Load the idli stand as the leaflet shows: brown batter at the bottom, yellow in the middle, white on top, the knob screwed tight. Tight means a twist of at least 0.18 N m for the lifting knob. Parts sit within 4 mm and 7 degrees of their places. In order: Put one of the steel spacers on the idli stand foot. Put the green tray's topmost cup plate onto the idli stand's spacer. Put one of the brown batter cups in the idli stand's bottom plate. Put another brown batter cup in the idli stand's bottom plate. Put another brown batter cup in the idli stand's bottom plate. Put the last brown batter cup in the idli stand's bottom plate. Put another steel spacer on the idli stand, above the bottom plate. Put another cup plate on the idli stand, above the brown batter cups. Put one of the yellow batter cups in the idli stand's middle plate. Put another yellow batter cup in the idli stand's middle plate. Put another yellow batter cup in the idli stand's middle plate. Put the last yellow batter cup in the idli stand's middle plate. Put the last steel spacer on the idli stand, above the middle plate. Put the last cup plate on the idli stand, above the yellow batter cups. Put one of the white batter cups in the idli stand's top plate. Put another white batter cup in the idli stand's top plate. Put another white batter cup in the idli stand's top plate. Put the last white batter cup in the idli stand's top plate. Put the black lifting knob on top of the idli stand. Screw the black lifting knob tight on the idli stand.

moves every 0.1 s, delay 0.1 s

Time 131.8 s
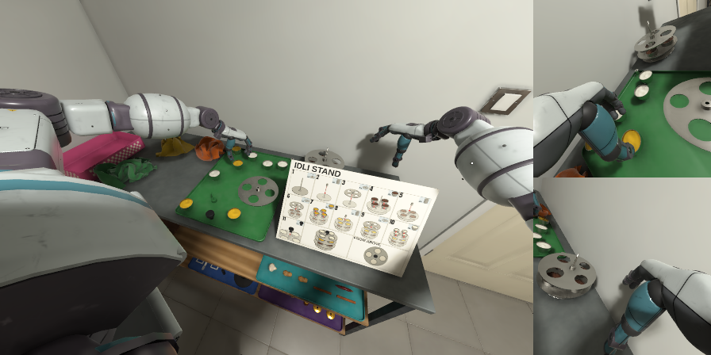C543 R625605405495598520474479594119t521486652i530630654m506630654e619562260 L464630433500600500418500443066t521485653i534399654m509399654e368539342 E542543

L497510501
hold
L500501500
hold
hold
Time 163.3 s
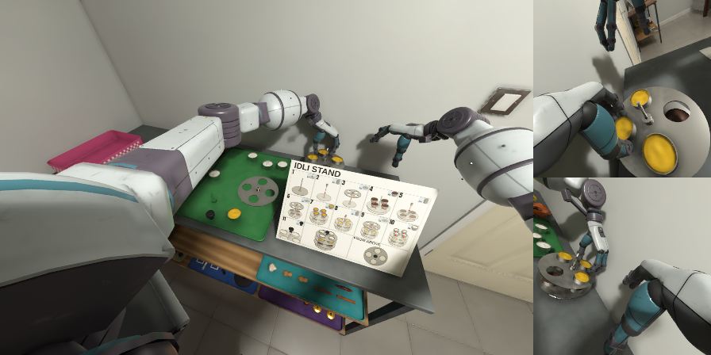C543 R625605405495598520474479594119t521486652i530630654m506630654e619562260 L573629439498600493400498499052t520480653i534407655m508406654e465557373 E542543

Lt501509499i499489499
Lt501506500i499492499
Lt500501500i500497499
Lt500497500i500503500m501500500
L500499500t500494500i500503501m500501500
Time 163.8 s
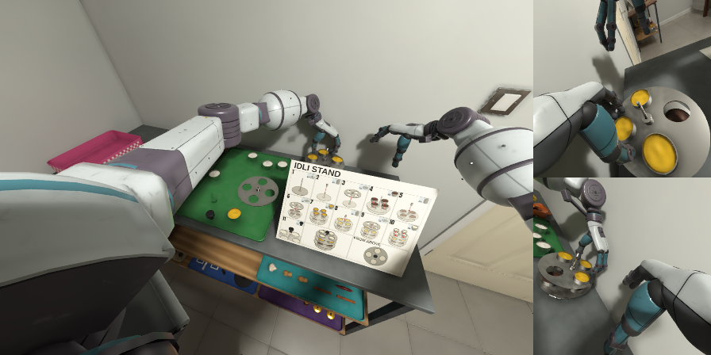C543 R625605405495598520474479594119t521486652i530630654m506630654e619562260 L573629439498600493400498499072t521489653i533394654m509399654e465558373 E542543

L500495500t500490500i500505501m500503500
L500480500t501487499i500506500m500506499e496488503
L500463500t500502500i500502500m500499500e493480504
L499448499500501500500e491474504
L494446495e486474504
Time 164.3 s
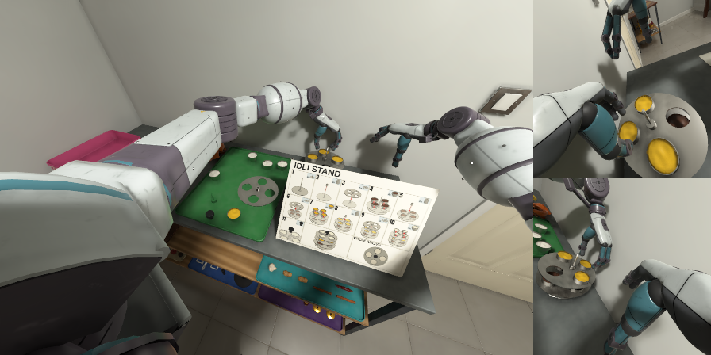C543 R625605405495598520474479594119t521486652i530630654m506630654e619562260 L573619439499600493400498499059t522480653i533400655m509401654e463553374 E542543

L482455485500503500500t500503500e468479504
L469471475500504500500e450487502
L458492467500505499500e438496499
L453505464500506499500e436502495
L452513462499507500500e439504492
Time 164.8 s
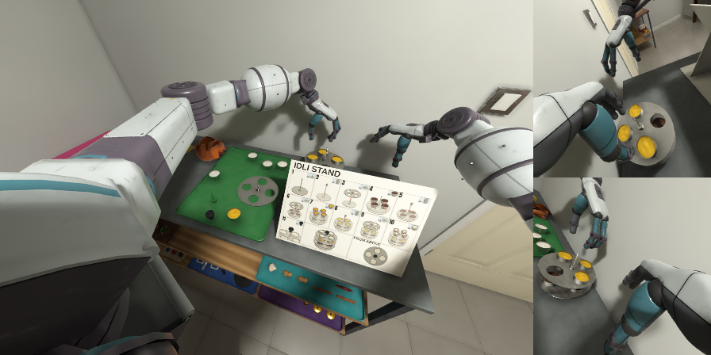C543 R625605405494598520474479594119t521486652i530630654m506630654e619562260 L560603429499600495400499505065t521485653i533399655m509399654e445545375 E542543

L453515462499507500500e443504490
L455515462499507500500e445503487
L454514462500507500500e447502485
L453515462499507500500e449501483
L452515462499507500500e452500482
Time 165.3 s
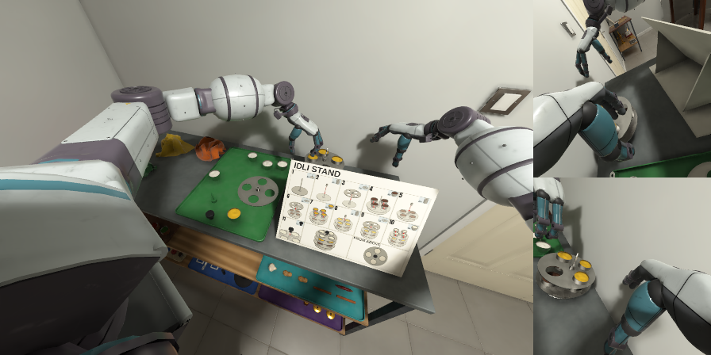C543 R625605405495598520474479594119t521486652i530630654m506630654e619562260 L537610410499600497401499516065t521485653i533399655m509399654e415546370 E542543

L453515462499508500500e453498480
L453514462500508500500
L453515462500508500500
L453514463500508500500
L453514462499508500500
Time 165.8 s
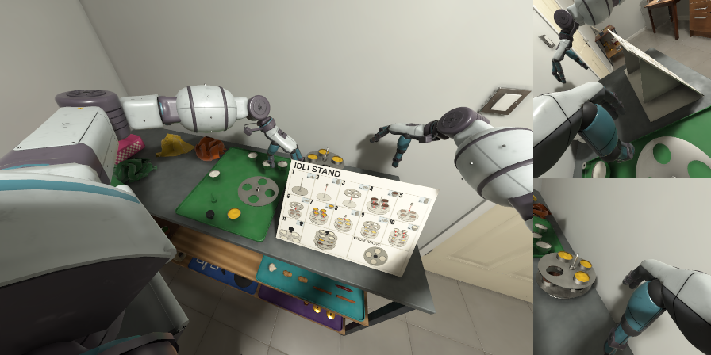C543 R625605405494598520474479594119t521486652i530630654m506630654e619562260 L514616391499600498404500529065t521485653i533399655m509399654e391544359 E542543

L453515462499507500500
L453515462500507500500
L453514463500507500500
L453514463500507500500
L454514463500506500500
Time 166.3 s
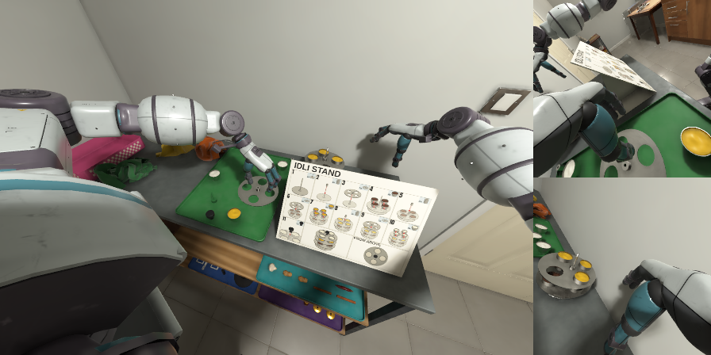C543 R625605405494598520474479594119t521486652i530630654m506630654e619562260 L490623373500600500408500540065t521485653i533399655m509399654e371540345 E542543

L456514464500506500500
L459514466499505500500e474488470
L465514472499504500500
L472515478500503500500
L482516486500502501500
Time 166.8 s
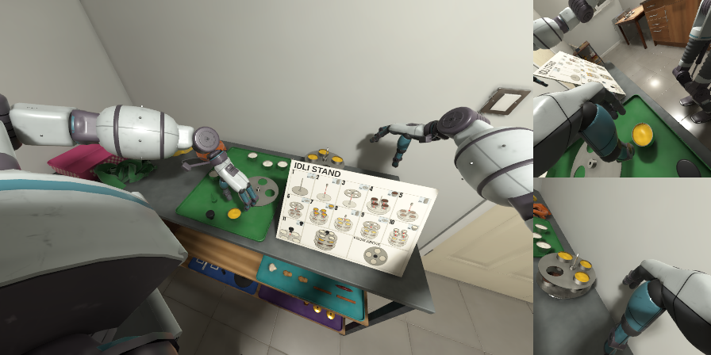C543 R625605405495598520474479594119t521486652i530630654m506630654e619562260 L470629357501600500412500548065t521485653i533399655m509399654e357533329 E542543

L491516493
L498510499
hold
L500500500
hold
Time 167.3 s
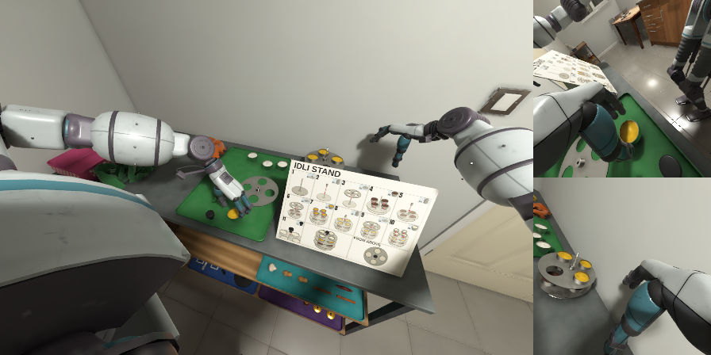C543 R625605405495598520474479594119t521486652i530630654m506630654e619562260 L467635354500600500413500549065t521485653i533399655m509399654e355531327 E542543

hold
hold
hold
L500509500
L500516500
L500519500
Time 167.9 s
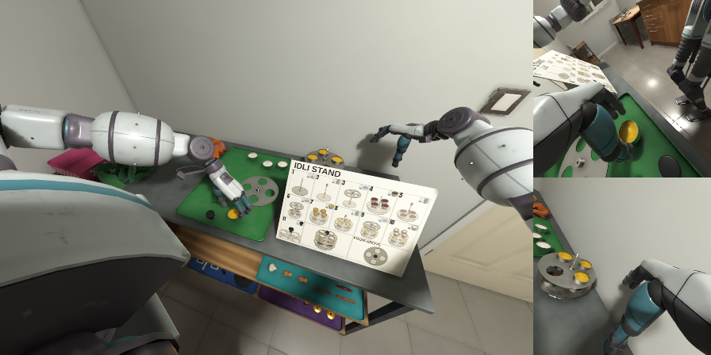C543 R625605405495598520474479594119t521486652i530630654m506630654e619562260 L467635354500600500413500549065t521485653i533399655m509399654e355532327 E542543

L500515500
L500508500
L500503500
hold
hold
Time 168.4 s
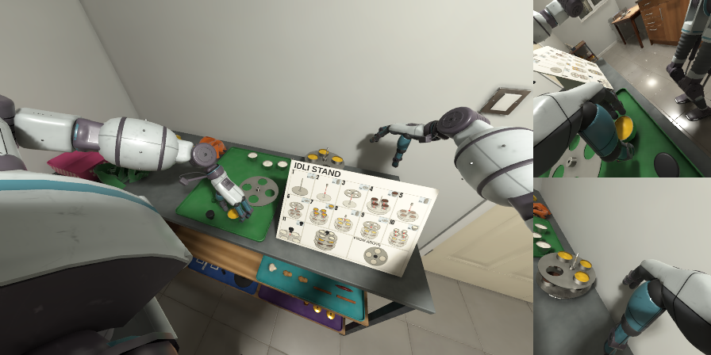C543 R625605405495598520474479594119t521486652i530630654m506630654e619562260 L467642354500600500413500549065t521485653i533399655m509399654e357533329 E542543

hold
Lt500498500i500502500m500501500
Lt500494500i500505500m500505500
Lt500491500i500508500m500508500
Lt500489500i500510500m500511500
Lt500497500i500505500m500505500
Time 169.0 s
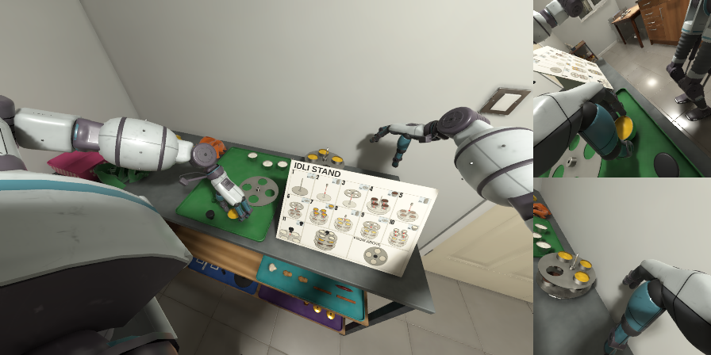C543 R625605405495598520474479594119t521486652i530630654m506630654e619562260 L467642354500600500413500549056t521480653i533404655m509403654e357533329 E542543

Lt500502500i501500500m500505500
Lt500498500i500502500m500501500
Lt501489499i500505499m500503499
Lt501482497i499509498m500505498
Lt501482497m500506498
L500498500t501482497i499510498m500508498
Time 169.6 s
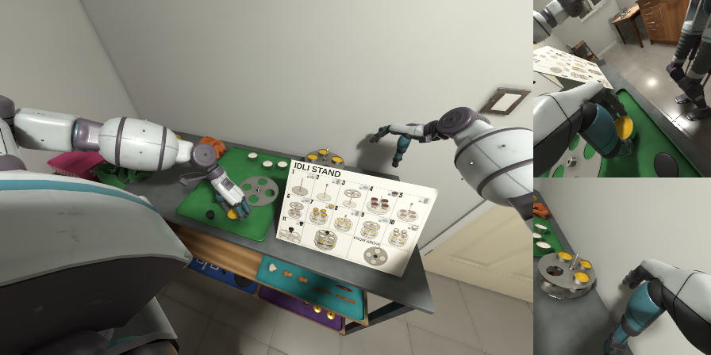C543 R625605405495598520474479594119t521486652i530630654m506630654e619562260 L467642354500600500413500549046t521476653i534408654m509409654e357533329 E542543

L502491502t502483497
L505482506
L514479515m500508498
L522481524
L530485534
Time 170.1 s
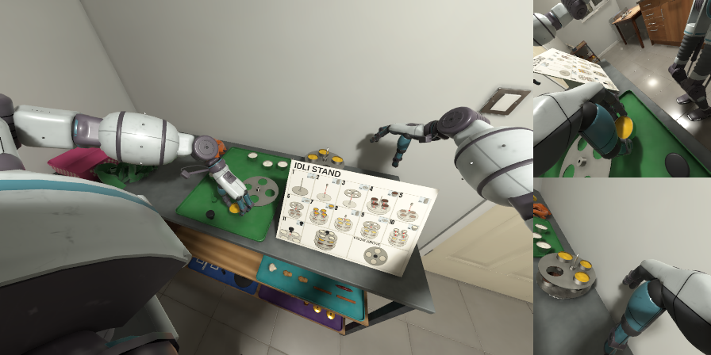C543 R625605405495598520474479594119t521486652i530630654m506630654e619562260 L469636356500600500413500549046t521476653i534409654m509410654e357533330 E542543

L534488539
L537490542
L539490543
L539490544
L540491543e538512531
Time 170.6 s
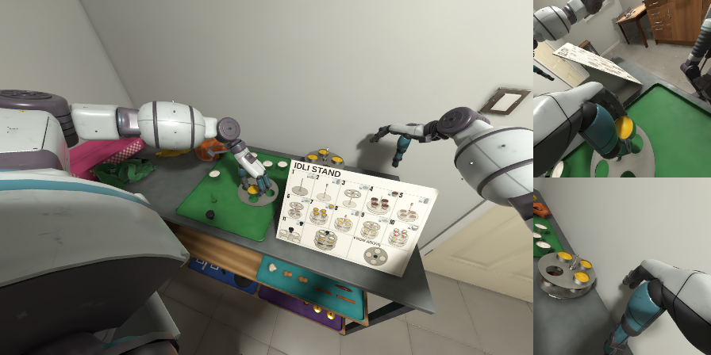C543 R625605405495598520474479594119t521486652i530630654m506630654e619562260 L488630377500600500413500549046t521476653i534409654m509410654e370540344 E542543

L541492540
L544490538
L547491533
L550491530
L552491524e548506524
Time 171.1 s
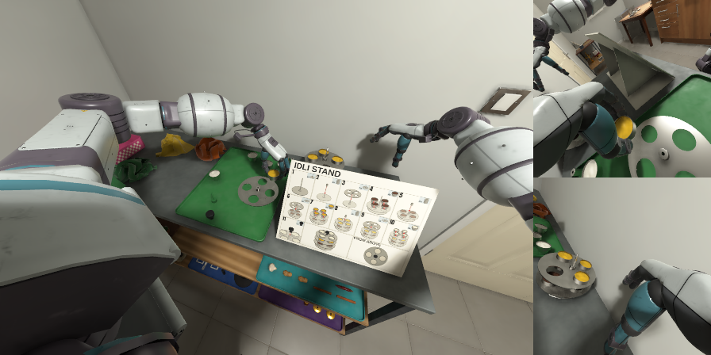C543 R625605405495598520474479594119t521486652i530630654m506630654e619562260 L510625396499600499413500549046t521476653i534409654m509410654e391546359 E542543

L554490520e549504522
L556491515e550503520
L557492512e551504517
L557492511e552503515
L557491511501500499500e553502513
